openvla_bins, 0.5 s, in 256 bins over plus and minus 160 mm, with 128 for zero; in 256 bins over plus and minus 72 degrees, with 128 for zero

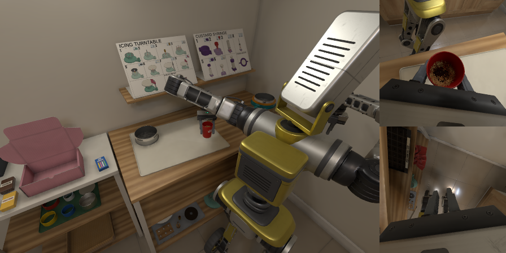R 733 26 960, 2 81 58, 88 26 -40, 20. L 100 31 997, 1 98 -18, -100 2 2, 56. Base. Camera 725, -2 -81 -58

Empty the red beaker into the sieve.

128 128 128 128 128 128 47 199 74 165 127 97 106 123 128 128 128
